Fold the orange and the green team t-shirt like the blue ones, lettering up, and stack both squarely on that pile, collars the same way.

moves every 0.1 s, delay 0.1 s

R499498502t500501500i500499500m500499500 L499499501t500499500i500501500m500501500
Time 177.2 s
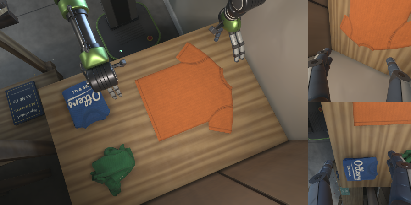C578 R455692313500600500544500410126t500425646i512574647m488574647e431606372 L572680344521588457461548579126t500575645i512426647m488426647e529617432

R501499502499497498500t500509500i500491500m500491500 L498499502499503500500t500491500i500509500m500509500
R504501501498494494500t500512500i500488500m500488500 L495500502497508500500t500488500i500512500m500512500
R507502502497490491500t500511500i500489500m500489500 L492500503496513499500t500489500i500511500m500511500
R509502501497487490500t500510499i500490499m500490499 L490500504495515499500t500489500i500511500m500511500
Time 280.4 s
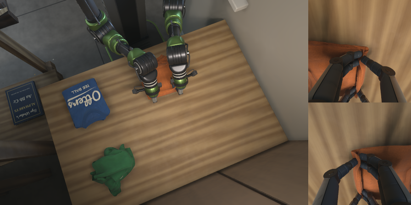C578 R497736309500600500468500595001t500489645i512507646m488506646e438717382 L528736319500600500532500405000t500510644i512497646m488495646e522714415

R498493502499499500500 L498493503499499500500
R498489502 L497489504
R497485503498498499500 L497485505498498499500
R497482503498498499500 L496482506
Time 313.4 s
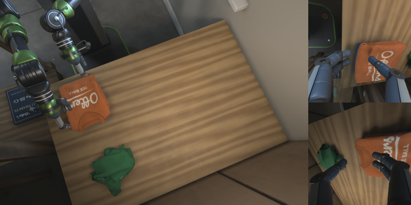C578 R413700271511596475473527592060t500461645i512538647m488538647e353668370 L419713332511597477541475412040t500529645i512472647m488472647e447669436

R524499455498501498500
R525499455
R525499455498501498500
R525498455498501499500
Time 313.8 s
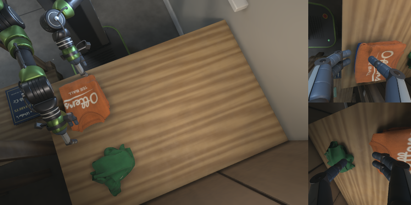C578 R422700256513596474474528592060t500461645i512538647m488538647e361664358 L419713332511597477541475412040t500529645i512472647m488472647e447669436

R526498455498501499500
R526498455498501499500
R526499455498501498500
R527499455497501498500
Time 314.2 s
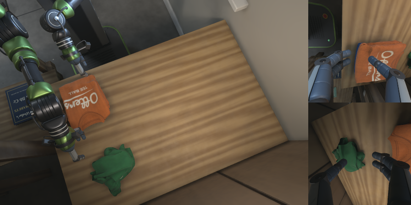C578 R430700242513595472476530592060t500461645i512538647m488538647e370658345 L419713332511597477541475412040t500529645i512472647m488472647e447669436

R527499454
R527498454497501499500
R526498456498501499500
R519498469
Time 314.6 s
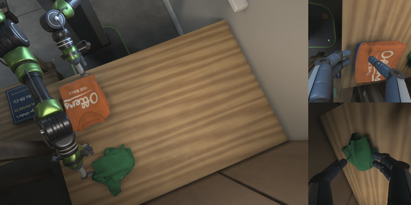C578 R439700226514594470477533592060t500461645i512538647m488538647e379647331 L419713332511597477541475412040t500529645i512472647m488472647e447669436

R510498484499501499500
hold
hold
hold
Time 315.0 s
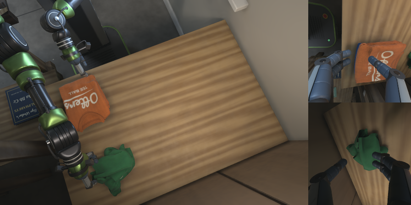C578 R442700222515594469478533592060t500461645i512538647m488538647e382642327 L419713332511597477541475412040t500529645i512472647m488472647e447669436

R500499501
hold
hold
hold
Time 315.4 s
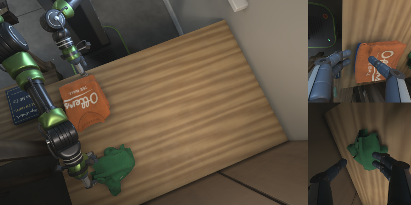C578 R442700222515594469478534592060t500461645i512538647m488538647e382642327 L419713332511597477541475412040t500529645i512472647m488472647e447669436

hold
hold
R499498502
R499498502
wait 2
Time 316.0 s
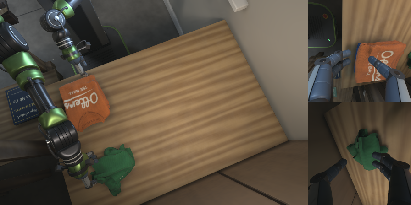C578 R442700222515594469478534592060t500461645i512538647m488538647e382642327 L419713332511597477541475412040t500529645i512472647m488472647e447669436

hold
R498500498500499501500t500505500i500495500m500495500
R497501495501497501500
R496503491502496502500t500505500i500495500m500495500
R496505489503495502500t500505500i500495500m500495500
R495506488503495503500t500501500i500499500m500499500
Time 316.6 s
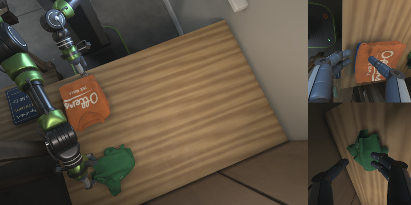C578 R441701220514595471475532591050t500466645i512533647m488533647e382639324 L419713332511597477541475412040t500529645i512472647m488472647e447669436

R495506488502495503500t500507499i500495499m500495499
R495505489502495503500t500502500i500497500m500497500
R496504492502496502500t500507499i500494499m500494499
R497501495t500500501i500500501m500500501
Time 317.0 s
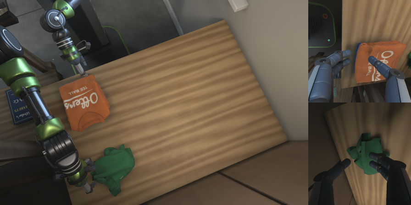C578 R440703216513596474469528591041t500471645i512529646m488529646e384632318 L419713332511597477541475412040t500529645i512472647m488472647e447669436

Rt500499500i500501500
R499499500500499500500m500501500
hold
Rt500499500
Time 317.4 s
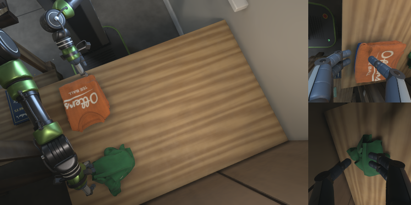C578 R439704215512596475467527590041t500470645i512529646m488529647e384630316 L419713332511597477541475412040t500529645i512472647m488472647e447669436

hold
R499499502
R499502502e501502499 L500499501e499503499
R499505502e501506499 Le499507499
R499510502e501510499 Le499512498
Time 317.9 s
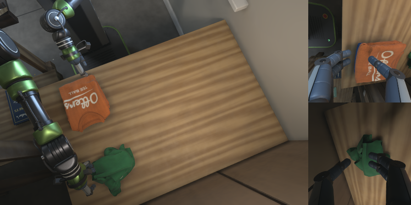C578 R439705215512596475467527590042t500470645i512529646m488529646e384631316 L419713332511597477541475412040t500529645i512472647m488472647e447669436

R499514502e501514499 L500498500e499516498
R499518502e501517499 Le498520497
R499521502e501521499 Le498523496
R500523501e501522498 Le498526496
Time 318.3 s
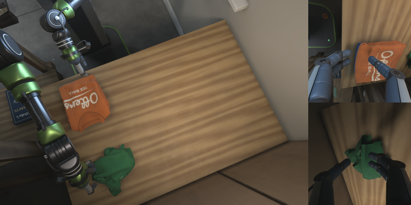C578 R439710215512596475467527590042t500470645i512529646m488529646e384636316 L419713332511597477541475412040t500529645i512472647m488472647e447675435

R500525501e501524498 Le497528495
R500526501e501525498 Le497529494
R499526502e501526499 Le496529493
R499525502e501525499 Le496527493
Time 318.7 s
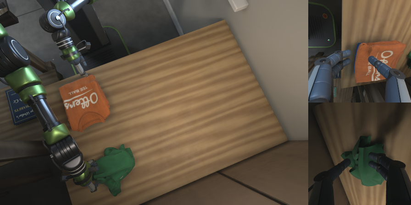C578 R439719215512596475467527590042t500470645i512529646m488529646e384645316 L419713332511597477541475412040t500529645i512472647m488472647e446684434

R499523502e501523499 L499500501e496526493
R499521501e501520498 Le496523493
R499518501e501517498 Le496520494
R499514501e501513498 Le497516495
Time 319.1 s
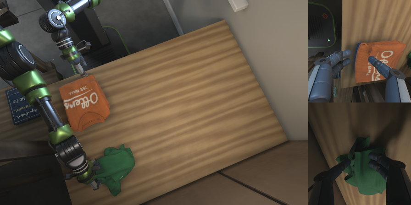C578 R439727215512596475467527590042t500470645i512529646m488529646e384653316 L419713332511597477541475412040t500529645i512472647m488472647e445692432

R500510502e501509499 L500500501
hold
hold
hold
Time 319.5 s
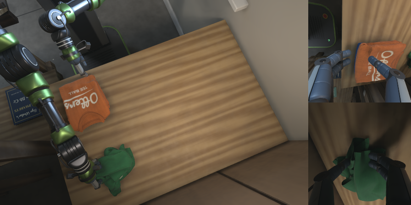C578 R439730215513596475467527590042t500470645i512529646m488528646e384656316 L419713332511597477541475412040t500529645i512472647m488472647e444695431

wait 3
Rt500504500i500495500m500496500
hold
Rt500504500m500496500
Rt500504500i500496500m500496500
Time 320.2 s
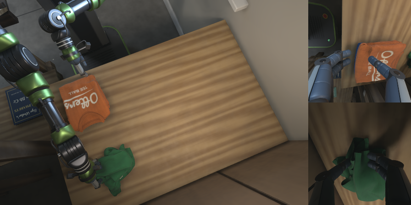C578 R439730215513596475467527590034t500474645i512525646m488525646e384656316 L419713332511597477541475412040t500529645i512472647m488472647e444695431

Rt500504500i500496500m500496500
Rt500504500i500496500m500496500
Rt500504500i500496500m500496500
Rt500504500i500496500m500496500
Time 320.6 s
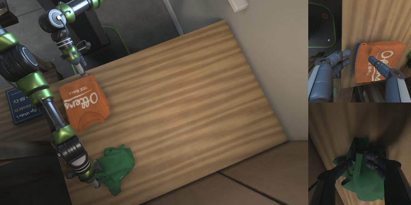C578 R439730215513596475467527590025t500478645i512521646m488521646e384656316 L419713332511597477541475412040t500529645i512472647m488472647e444695431

Rt500504500i500496500m500496500
Rt500504500i500496500m500496500
Rt500504500i500496500m500496500
Rt500504500i500496500m500496500
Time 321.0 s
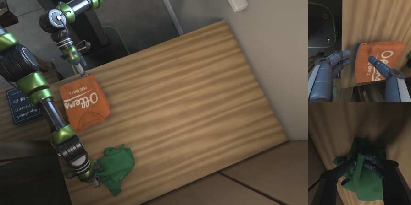C578 R439730215513596475467527590016t500483645i512516646m488516646e384656316 L419713332511597477541475412040t500529645i512472647m488472647e444695431

Rt500504500i500496500m500496500
Rt500504500i500496500m500496500
Rt500504500i500496500m500496500
Rt500504500i500495500m500496500
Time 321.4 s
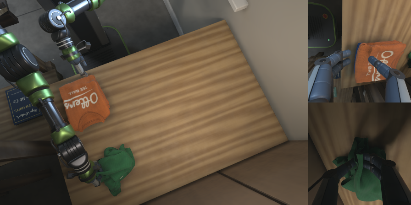C578 R439730215513596475467527590007t500487645i512512646m488512646e384656316 L419713332511597477541475412040t500529645i512472647m488472647e444695431

Rt500504500i500495500m500496500
Rt500505500i500495500m500495500
Rt500505500i500495500m500495500
Rt500506500i500494500m500494500
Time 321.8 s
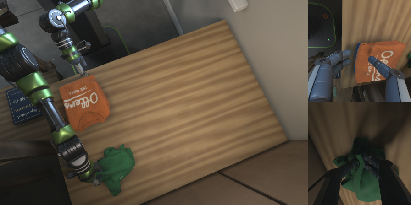C578 R439730215513596475467527590001t500490646i512509648m488509647e384656316 L419713332511597477541475412040t500529645i512472647m488472647e444695431

Rt500501499i500493499m500493499
Ri500492499m500492499
Rt500507497i500494497m500495497
Rt500517493i500489494m500490495
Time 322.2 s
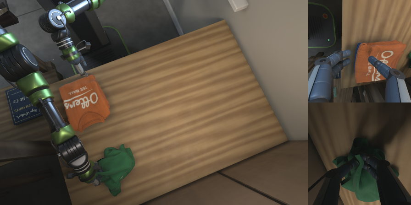C578 R439730215513596475467527590000t500488647i512505648m488506648e384656316 L419713332511597477541475412040t500529645i512472647m488472647e444695431

Rt500525488i500483491m500484491
Rt500527485i500479489m500480490
hold
hold
Rm500481490
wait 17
R501489502499500500500 L501493502i500501500m500501500
R502479504498500499500 L503487502t500494499i500505499m500506499
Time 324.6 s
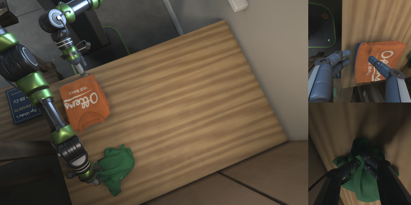C578 R439730215512596475467527590000t500492646i512506648m488506647e384656316 L419713332511597477541475412040t500529645i512472647m488472647e444695431

R504470505497500499500 L505482503t500497500i500503500m500504500
R505467507497500499500 L507482503t500495499i500504499m500505499
R506466507497500499500 L508484504501500500500t500487496i500511497m500511497
R506467508497501499500 L509487503t500498500i500502500m500502500
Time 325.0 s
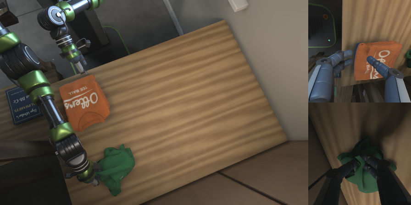C578 R441721216513595473467530590000t500492646i512506648m488506647e382662321 L421708332511597477541475412031t500525644i512476646m488477646e444695430

R506467507497501499500 L511491503500499502500t500493499i500506499m500505499
R506467508497500499500 L512493503499499503500t500507503i500495502m500494502
R507466509496500498500 L514495503498498503500
R508466511495500497500 L516496502498498503500m500495501
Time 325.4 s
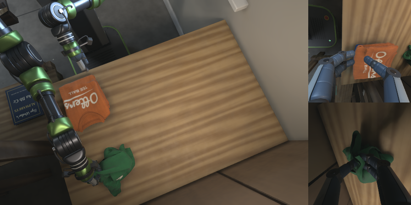C578 R443711218514594469468534589000t500492646i512506648m488506647e382665324 L424705333509597477542476413024t500521645i512480646m488479646e444695431

R508465512494500497500 L518496501498498503500
R508464513494500497500 L520497500498498504500
R508465515494500497500 L522497498498498504500
R508464516494500497500 L524497498498498504500
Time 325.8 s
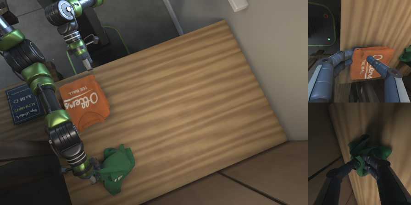C578 R446700221517592464469540586000t500492646i512506648m488506647e382669328 L430704333506597476545476414032t500525646i512476647m488476646e445694434

R508465517494500497500 L526497496498498503500
R508465518494500497500 L528497496498498503500
R507465518494500497500 L530497495498498503500
R507466518494500497500 L532497495498498504500
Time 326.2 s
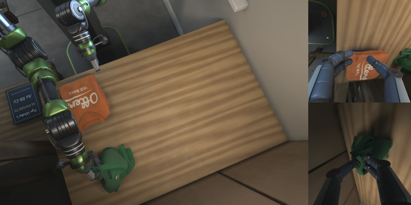C578 R448688227521588458471547583000t500492646i512506648m488506647e382672332 L439703331502596474548476416032t500525646i512476647m488476646e445694435

R507466518494500497500 L534497494498498504500
R506468517494500497500 L535498493498497504500
R505470517494500497500 L537498492498497503500
R505470516494500497500 L539498491498497503500
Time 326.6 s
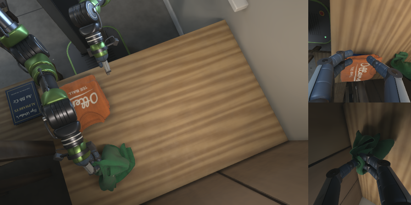C578 R451678232523584452473553580000t500492646i512506648m488506647e382673335 L450702329498596472551477417032t500525646i512476647m488476646e444694435

R504471516494500498500 L541498490498498503500
R503471515494500498500 L543498490498498503500
R503472516495500498500 L545498489498498503500
R503473516495500497500 L547498489498498503500
